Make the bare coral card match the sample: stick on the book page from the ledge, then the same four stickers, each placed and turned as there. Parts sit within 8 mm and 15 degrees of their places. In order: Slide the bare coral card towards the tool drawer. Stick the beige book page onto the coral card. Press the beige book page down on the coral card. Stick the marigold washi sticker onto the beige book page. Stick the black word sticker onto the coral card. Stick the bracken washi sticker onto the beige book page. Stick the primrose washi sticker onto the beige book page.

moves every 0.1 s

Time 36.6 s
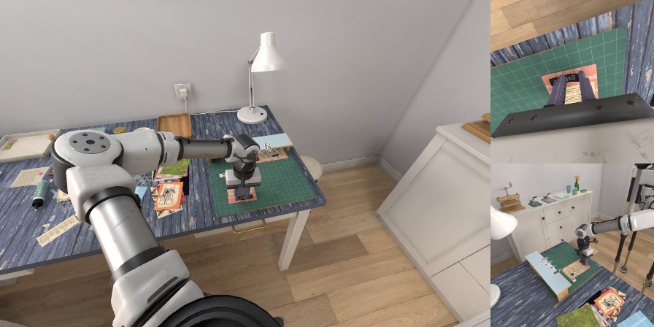C544 R495657370494600499402494481024e434563318

R502496500500500498500
R509497502501500495500
R515500503501500493500e500504501
R512505502501500495500e501505502
R505508501
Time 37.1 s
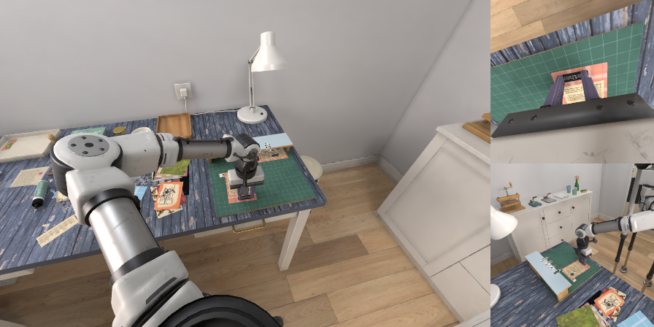C544 R499657370502600500402502481032e434564317

R501506500500500501500
R500504500499500503500
hold
R500504500
hold
hold
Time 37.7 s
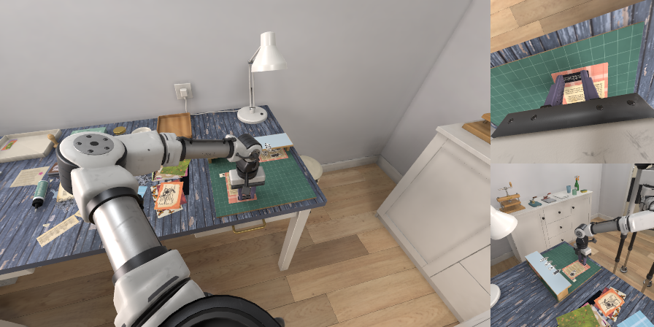C544 R500657371499600500402499481032e435564319

R500495502503506502500
R499486505506512503490
R498480510510518504500e499482494
R496480515513523505500e499480493
R495483521515528509500e500481494
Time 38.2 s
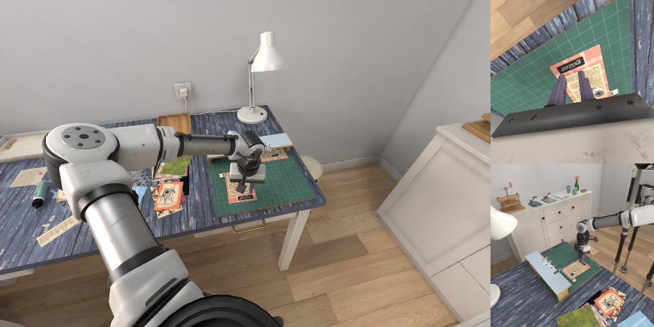C544 R499651374495599514400494506022e435558317

R495486525517532512500e497493495
R495489525517531514500e495501496
R495490524516528515500
R495491523515526516500
R495490523515525517500
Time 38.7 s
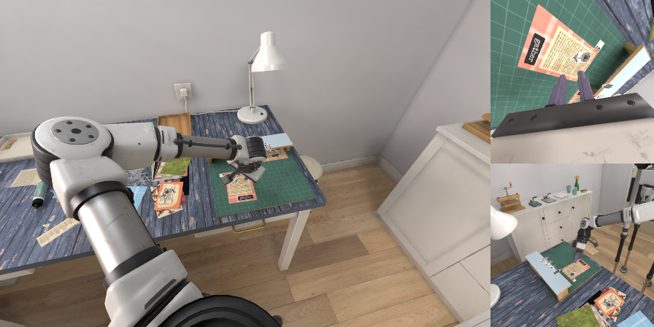C544 R496644387488587547422462550022e435555315

R495491523514524519500
R496491523514523521500e505498504
R495491523514521523500e503506505
R495491521513519523500e506503506
R497492518511516520500e508498506
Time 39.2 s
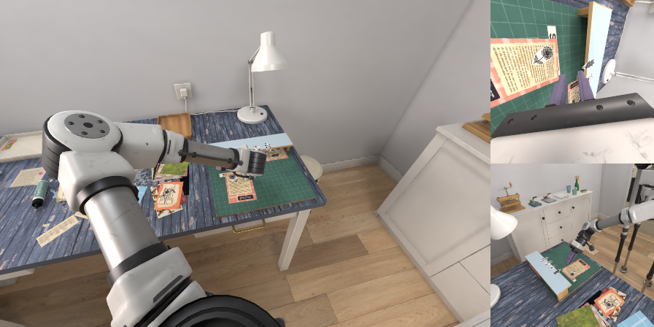C544 R493640399482566573468426560022e438553317

R497493514508511516500
R498497508505506509500
R499499503502502503500
hold
hold
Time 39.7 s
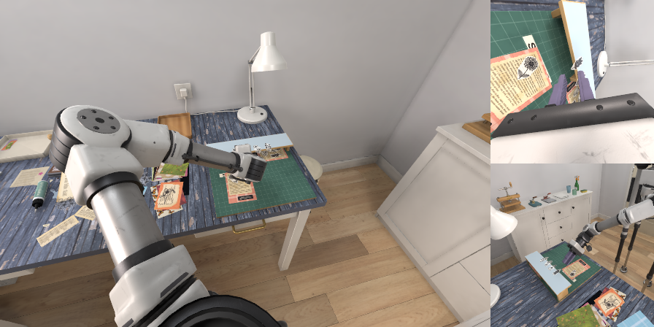C544 R492638403481557580487418556022e440552319

R499504505507500502500
R497507512515500503500
R495510517520500504500
R495510519521500505500
R497509517516500504500
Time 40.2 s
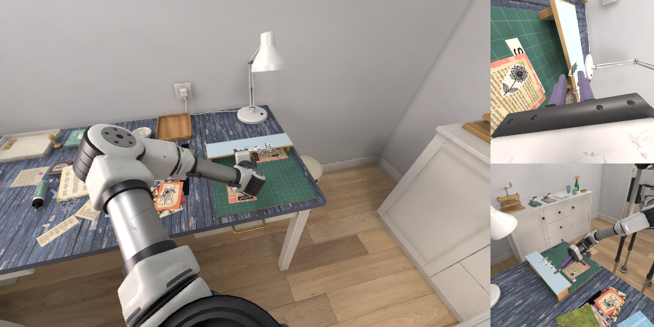C544 R490642410478534591492406533022e441565324

R498506514509500502478
R498502508
R499501503501500500500
hold
hold
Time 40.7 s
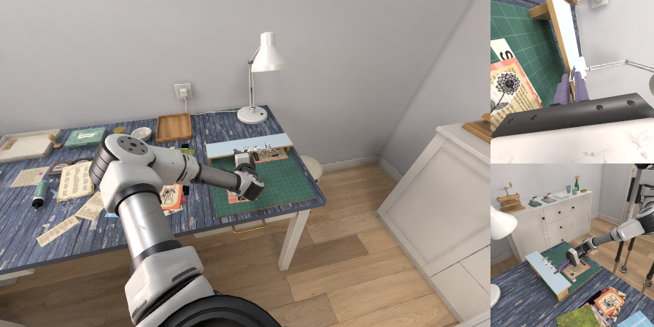C544 R490643414477526594494403525004e442570325

hold
hold
hold
R500492498500500499500
R501484495499499496500
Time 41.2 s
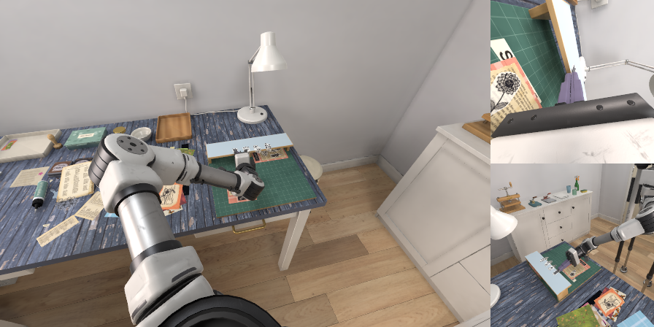C544 R490642413478526594493403525000e442569325

R503482488496496486500
R505486482493492476500
R506490479491489470500
R506493479491487470500
R505495482492487473500
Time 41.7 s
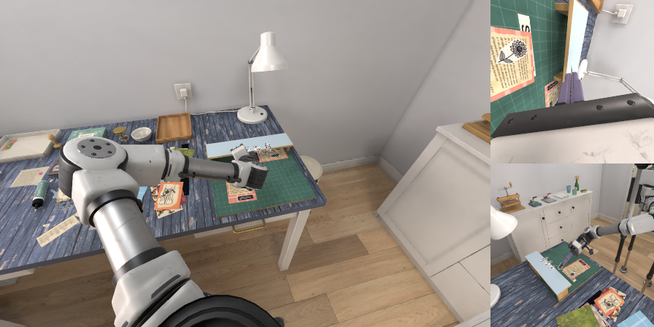C544 R492635404479546586451419532000e433567318

R504496485493487476500
R503497487492487478500
R503498487492486479500
R503499489491484478500
R503500490490482478500
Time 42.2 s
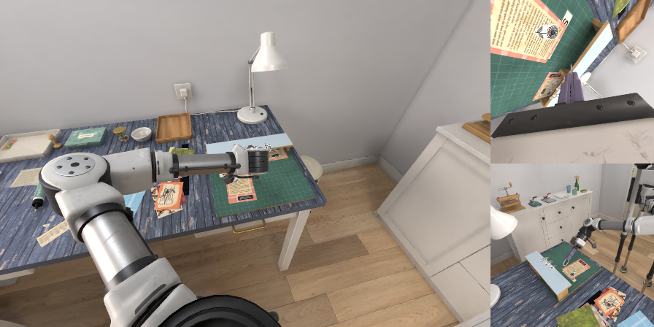C544 R494633397482567572415452523000e428572313

R502501491489479478500
R502502492489477478500
R503503493488475478500
R502504493486472478500
R502505494484470480500
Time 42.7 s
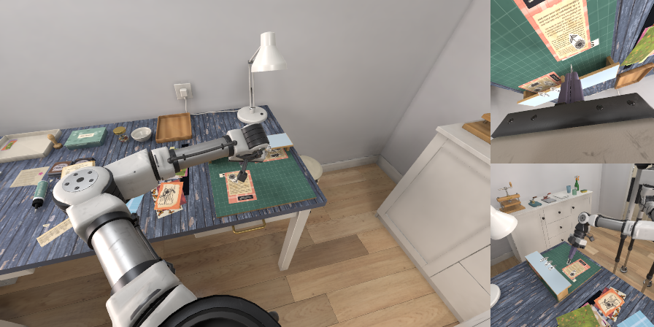C544 R496634393487587548401492487000e428581314

R502506495484467481500
R502507496483465483500e513512512
R502507497481463486500e516508514
R502506498482465490500
R502506498483468493500
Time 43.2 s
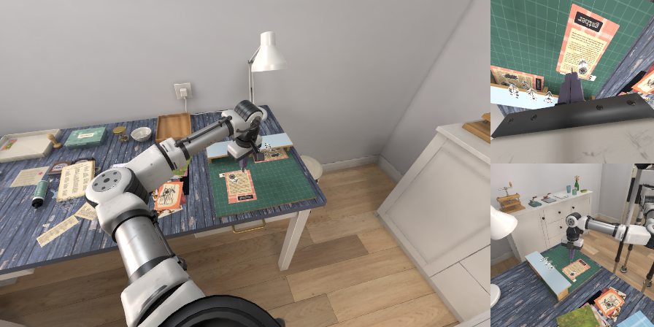C544 R497638391495599511429504429000e436588321

R501507498483470495500
R501506498483470497500
R501506498483470500500e518496513
R501506498483470502500e518485514
R500506499482471503500e519482513
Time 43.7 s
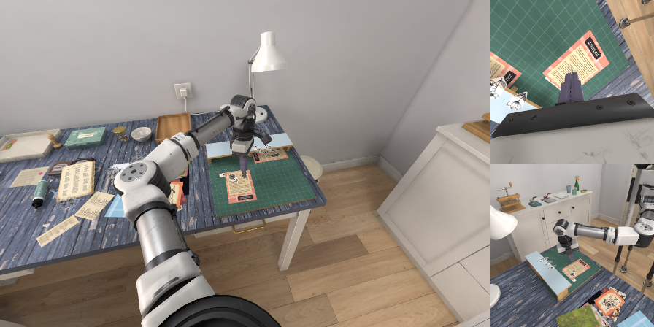C544 R497641390502598478478479405000e445588328

R501506499482472504500e521490512
R501505499485477505500e520491511
R501504499489483505500e517493510
R500501500494490503500
hold
